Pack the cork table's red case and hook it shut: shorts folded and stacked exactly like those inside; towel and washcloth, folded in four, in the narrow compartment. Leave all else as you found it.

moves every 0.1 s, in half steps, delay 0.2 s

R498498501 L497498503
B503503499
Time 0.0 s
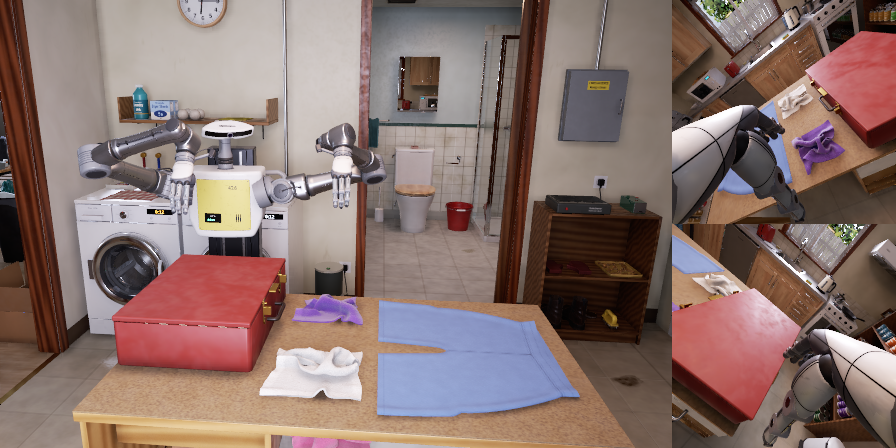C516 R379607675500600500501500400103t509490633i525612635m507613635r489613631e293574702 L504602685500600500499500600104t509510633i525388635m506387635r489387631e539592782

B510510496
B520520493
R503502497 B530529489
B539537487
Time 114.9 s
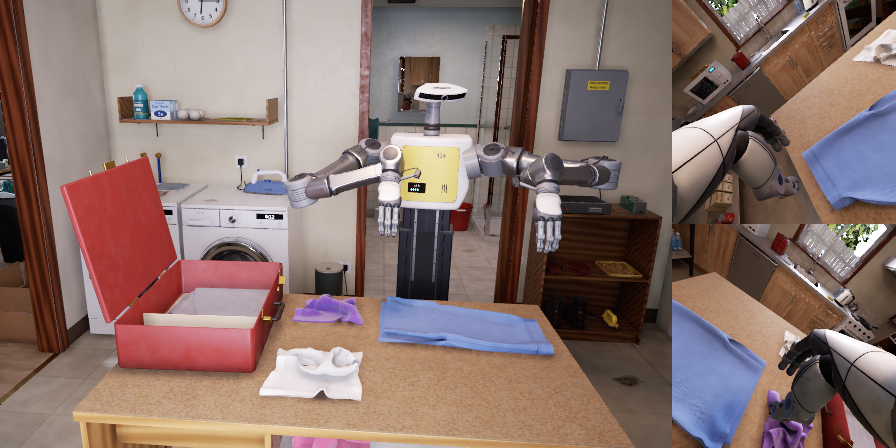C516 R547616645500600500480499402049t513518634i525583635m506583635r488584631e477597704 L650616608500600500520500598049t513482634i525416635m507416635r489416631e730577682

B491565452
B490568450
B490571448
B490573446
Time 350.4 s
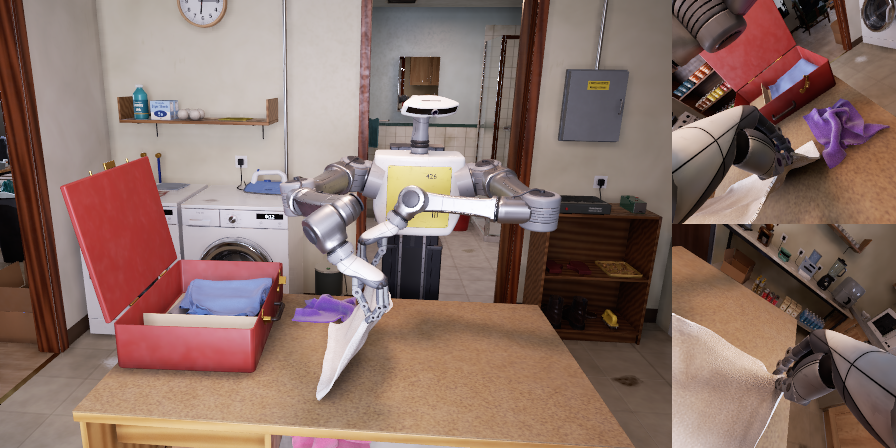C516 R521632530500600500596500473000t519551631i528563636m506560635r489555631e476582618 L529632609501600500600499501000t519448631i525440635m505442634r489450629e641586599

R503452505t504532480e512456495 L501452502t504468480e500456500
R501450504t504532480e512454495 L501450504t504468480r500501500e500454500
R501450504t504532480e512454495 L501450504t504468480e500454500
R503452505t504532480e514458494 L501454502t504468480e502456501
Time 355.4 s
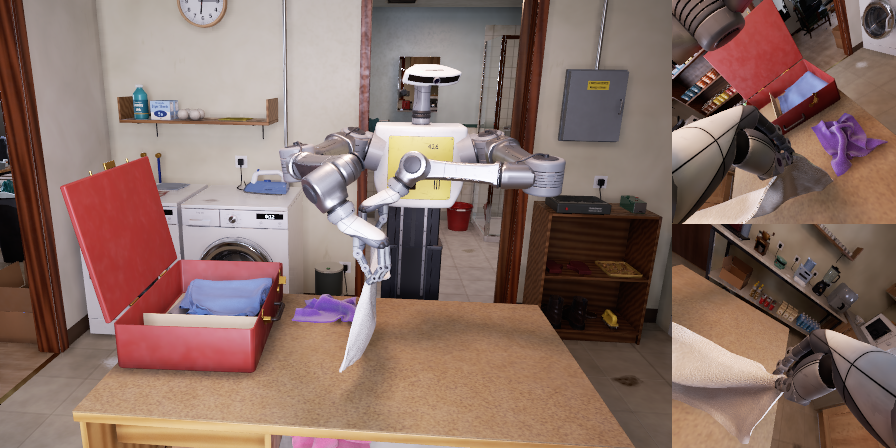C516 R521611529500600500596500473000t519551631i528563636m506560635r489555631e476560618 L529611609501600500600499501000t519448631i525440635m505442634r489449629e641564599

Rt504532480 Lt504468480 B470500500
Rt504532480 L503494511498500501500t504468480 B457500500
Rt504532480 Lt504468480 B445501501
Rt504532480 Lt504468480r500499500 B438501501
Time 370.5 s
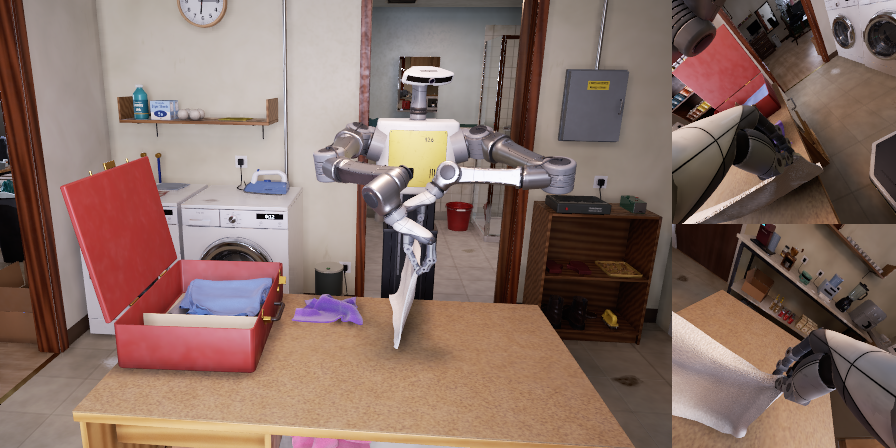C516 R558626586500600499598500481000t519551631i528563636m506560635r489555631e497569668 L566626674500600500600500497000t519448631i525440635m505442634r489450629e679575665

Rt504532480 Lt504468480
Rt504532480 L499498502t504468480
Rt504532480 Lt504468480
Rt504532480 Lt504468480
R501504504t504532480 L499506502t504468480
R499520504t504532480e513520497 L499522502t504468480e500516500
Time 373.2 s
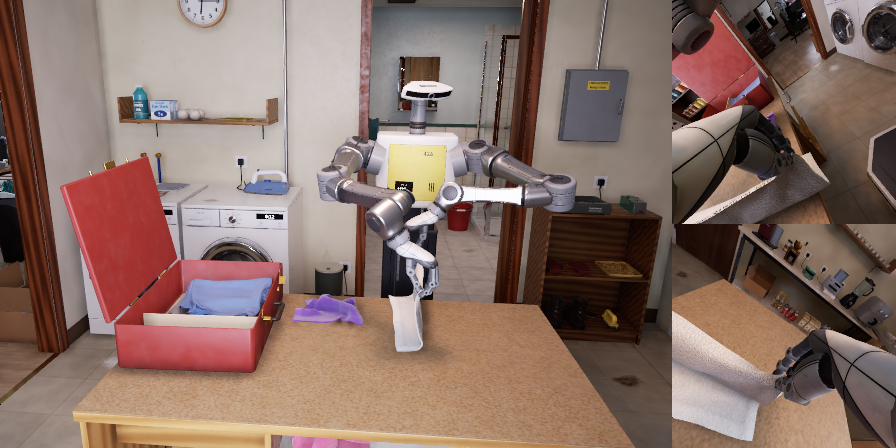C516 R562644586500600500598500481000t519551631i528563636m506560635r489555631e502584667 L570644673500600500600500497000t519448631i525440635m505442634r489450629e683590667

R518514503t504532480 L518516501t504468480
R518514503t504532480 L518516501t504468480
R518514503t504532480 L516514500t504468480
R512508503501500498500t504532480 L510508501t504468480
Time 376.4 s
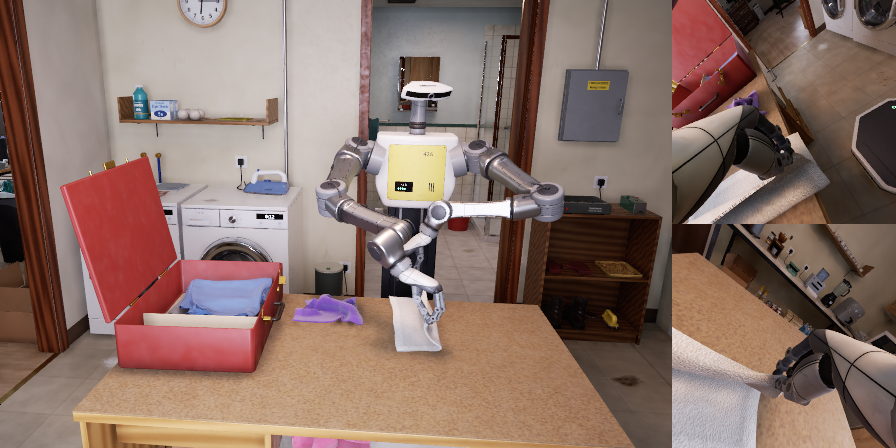C516 R566662582509599486595487470000t519551631i528563636m506560635r489555631e498598671 L568662670519598500598481497000t519448631i525440635m505442634r489450629e671597663

R482514505499500496500t504532480 L482516505498500491500t504468480
R480514505497500495500t504532480 L480514505500500492500t504468480
R480514505497500495500t504532480 L480514505500500492500t504468480
R482514505497500495500t504532480 L482514505500500494500t504468480
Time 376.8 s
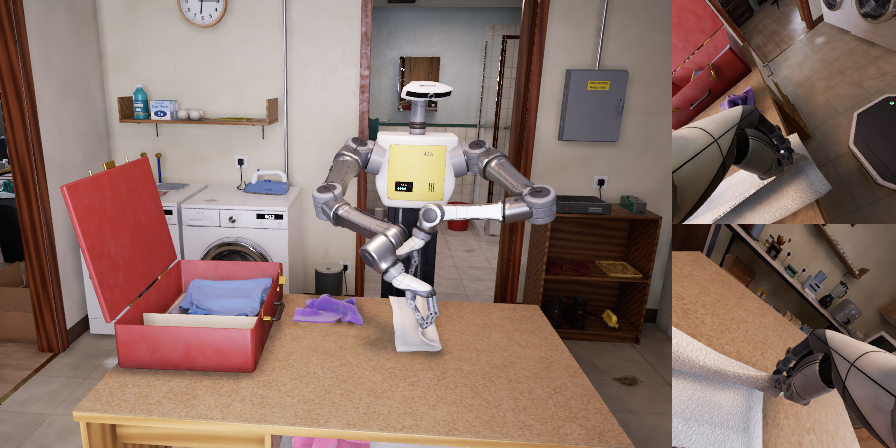C516 R562666582512598485594484470000t519551631i528563636m506560635r489555631e496601673 L565666670524597500597476497000t519448631i525440635m505442634r489450629e664598661

R484512504499500496500t504532480 L484514504498500493500t504468480
R486512505t504532480 L484514504500500494500t504468480
R486512505499500498500t504532480 L484512504500500494500t504468480
R486512505499500498500t504532480 L484512504500500494500t504468480
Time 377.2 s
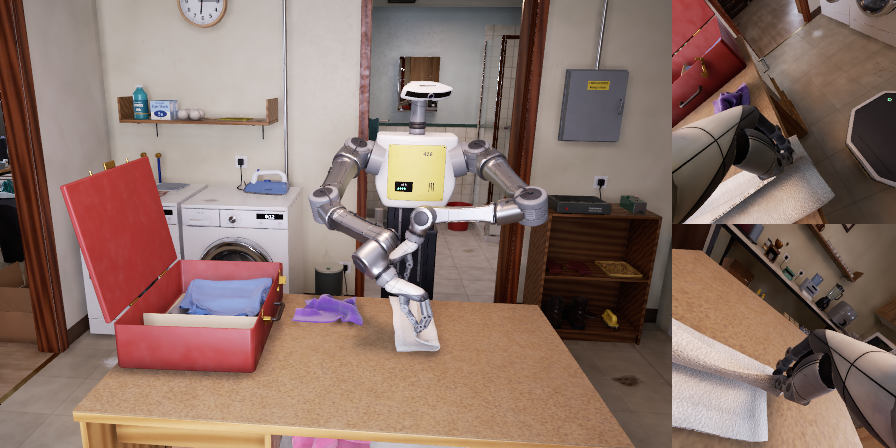C516 R558669582515598484594481471000t519551631i528563636m506560635r489555631e494604674 L561669671529596499596471497000t519448631i525440635m505442634r489450629e657600660

R484510504499500498500t504532480 L486512505t504468480
R486510505499500498500t504532480 L486512505499500496500t504468480
R486512505499500498500t504532480 L486512505500500494500t504468480
R486512505499500498500t504532480 L484512504500500494500t504468480
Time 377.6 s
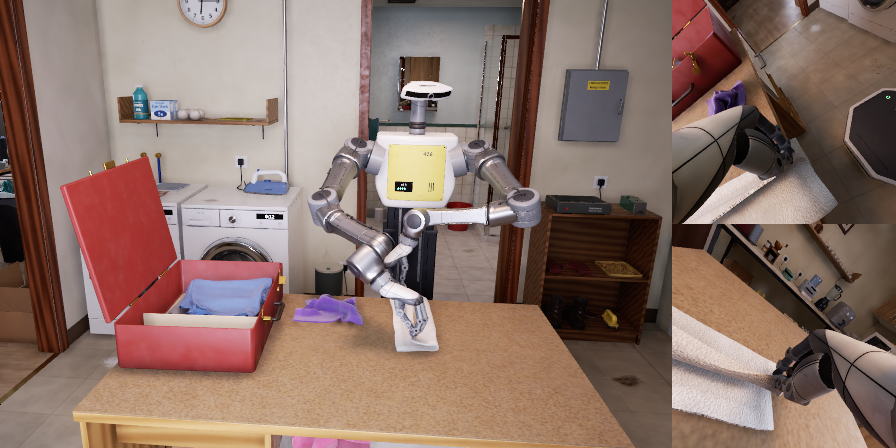C516 R556671583517597484593479471000t519551631i528563636m506560635r489555631e493605675 L559672671532595500595468497000t519448631i525440635m505442634r489450629e653600660

R486510505499500498500t504532481 L484512504500500494500t504468480
R486510505499500498500t504532481 L487512503498500493500t504468480
R488510505499500498500t504532480 L489512503t504468480
R490510506499500498500t504532480i493475488 L491512504499500498500t504468480
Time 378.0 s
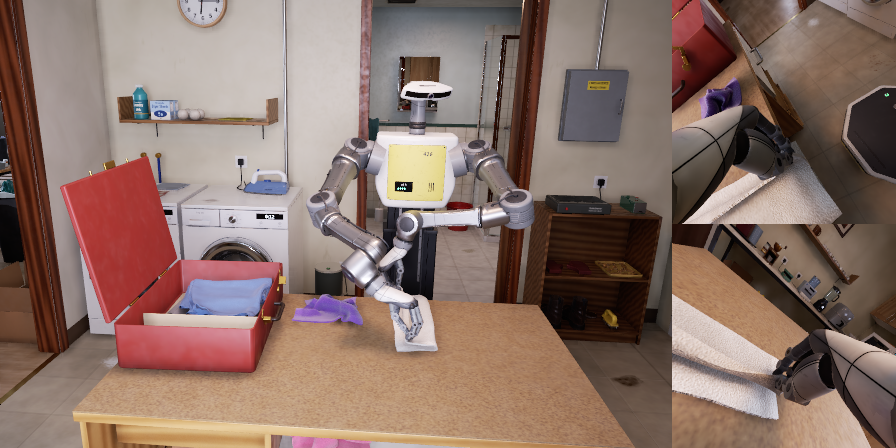C516 R553674583519597483593477471000t519551631i528563636m506560635r489555631e492608676 L556674671536593500593464497000t519448631i525440635m505442634r489450629e647601659

R493510504t504532481 L491512504501500498500t504468480
R493508504t504532481 L491510504501500496500t504468480
R493508504499500498500t504532481i495474488 L491510504499500496500t504468480
R491510504t504532481 L493510504t504468480
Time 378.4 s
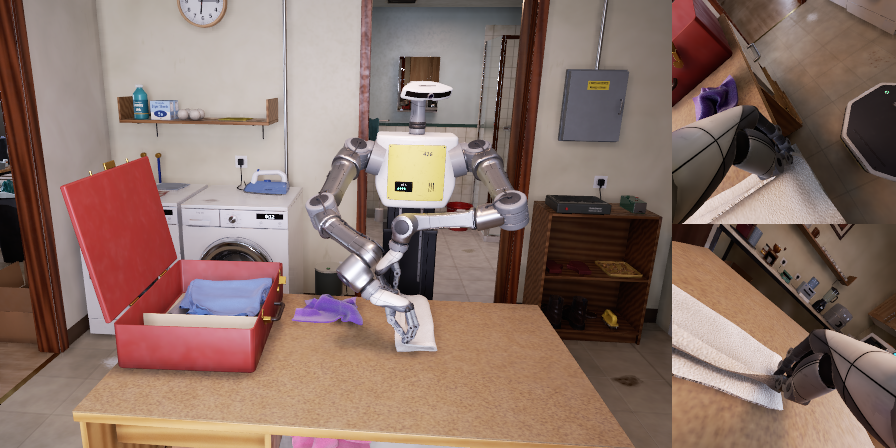C516 R551677583520596483593476471000t519551631i526564636m506560635r489555631e492610677 L553677672539592500592461497000t519448631i525440635m505442634r489450629e642603659

R493508504t504532481 L495508505t504468480
R497502503t504532481 L499504504500500500500t504468480
Rt504532481 Lt504468480
Rt504532481 Lt504468480
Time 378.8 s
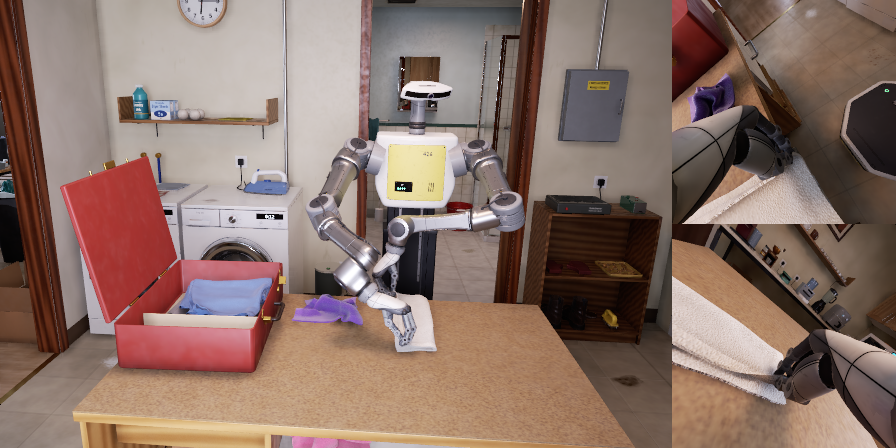C516 R549679583521596482592474471000t519551632i526564636m506560635r489555631e492611678 L552679672541591499591459497000t519448631i525440635m505442634r489450629e640604660

Rt504532480 Lt504468480
Rt504532480 L499498502t504468480
R497498503t504532481 L497496503t504468480
R495498505t504532481 L495496503t504468480
R493498504t504532480 L493496502t504468480
R493498504500502500500t504532480m499487494 L493496502t504468480
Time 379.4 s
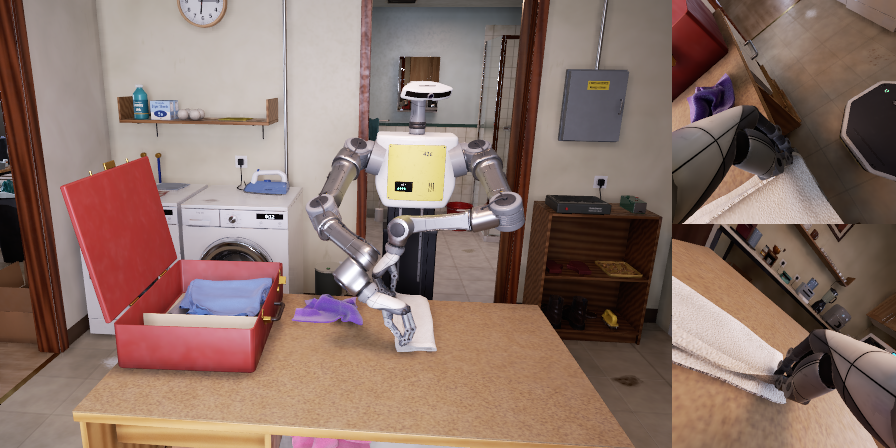C516 R549679583521596482592474471000t519551632i526564636m506560635r489555631e492611678 L552679672541591499591459497000t519448631i525440635m505442634r489450629e639604659

R495496503t504532480e506492493 L495496503t504468480
R495496503t503529483i495475489m500488494 L497496503t503472484i496522490m501508496r500499501
Rt501514493i497484494m501493497r500503500 Lt501486493i497514494m501504498r500494501
Rt499496501i498493498m501499499r500505500 L499498504t499504501i500504499m501498501r500490502
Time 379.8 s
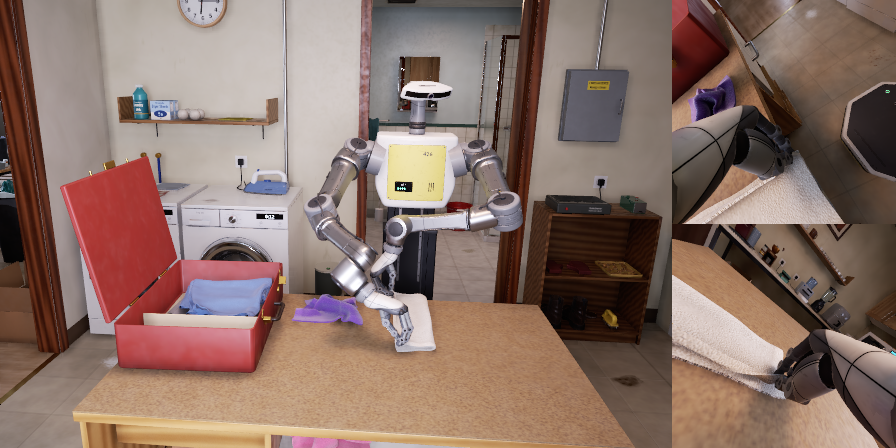C516 R547679584521596482592474471000t519551632i526564636m505560635r489555631e491611678 L550679672541591499591459497000t519448631i525440635m505442634r489450629e638604659

Rt498489503i498497499m501501500r500506500 Lt498511503i502501500m501496502r500490502
Rt498488503i498496499m501502500 Lt498513503i500502499m501495502
Rt498490502i498495499 Lt498512503m501495502
R501496504t499491501i499498499m501504500r500503500 Lt499508501i500500499m500495501r500497500
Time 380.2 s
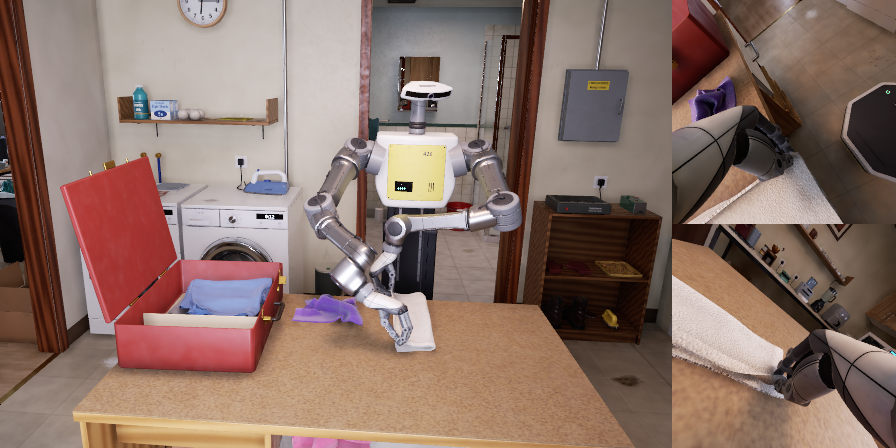C516 R547679584521596482592474471000t518546633i526564636m506560635r489560631e490610678 L550678672541591499591459497000t518452632i526436637m506443634r489441631e637604659

Ri499500499 Lt500502500i500498500m500497500
Rt500500499i500502500m500502500 Lm500499499
R501496504t501503499i501502500m499500500
Rt500501499i501504500m499502500r500502500 L500498500t500501500i500497500m500498500r500497500
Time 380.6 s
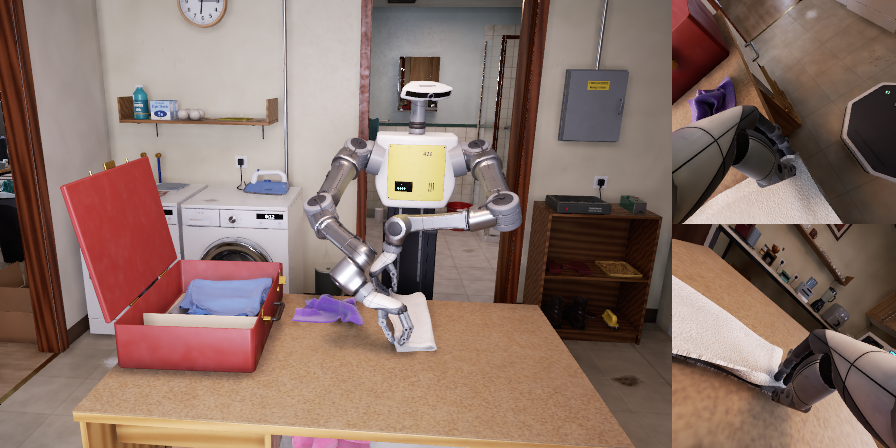C516 R547679584521596482592474471012t516534635i524561635m507564635r489564631e490610678 L550678672541591499591459497011t516464635i525438635m507436636r489437631e637604659

R499496504 L499496502
Rt500499500m500501500
hold
Rt500498500i500503500m500502500r500503500 Lt500503500i500497500m500498500r500498500
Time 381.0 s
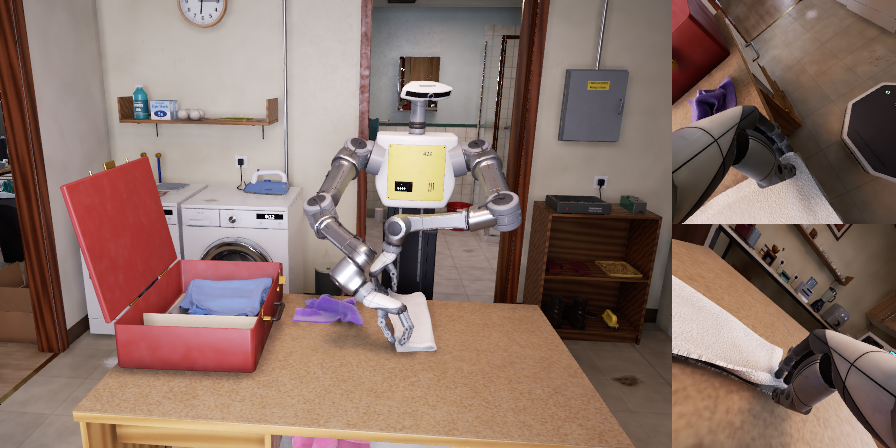C516 R546678584521596482592474471014t516535634i525565635m506566635r489566631e490610678 L549678672541591499591459497013t516464635i525435635m507434635r489434631e637603659

R501496502
L499498502
hold
R501496504t500497500i500502500m500503500r500502500 Lt500502500i500498500m500497500r500497500
hold
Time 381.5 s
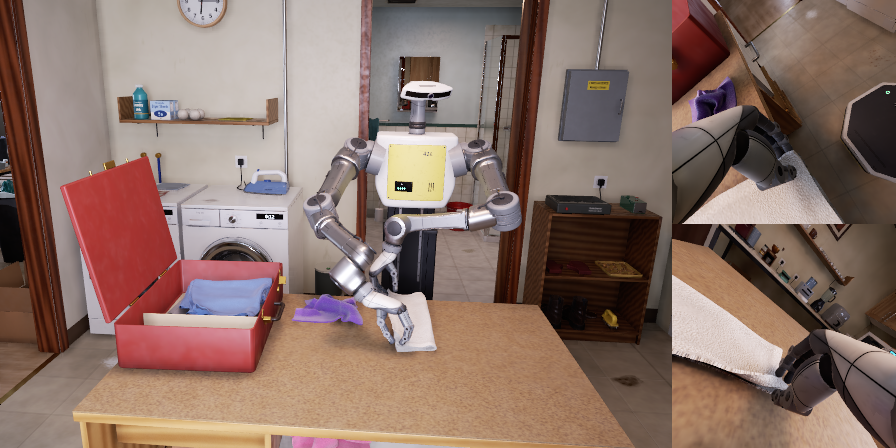C516 R546678583521596482592474471018t516533634i525568635m506568635r489569631e490610678 L549678672541591499591459497018t516467635i525432635m507432635r489432631e637603659

Lr500498500
hold
R501496504t500498500i500503500m500502500r500503500 L499498502t500503500i500497500m500498500r500498500
hold
